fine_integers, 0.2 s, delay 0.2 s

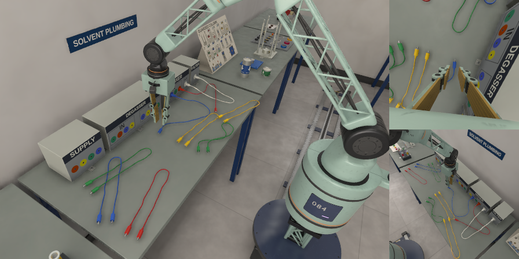R 213 -792 901, -1 -1 -100, 19 -98 0, 30. Camera 959 -192 1651, -67 -37 -65, -52 85 5
21348,-79215,90073,31227,2948,-136,2956

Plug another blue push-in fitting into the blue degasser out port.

22247,-79090,89979,31123,3899,4,2955
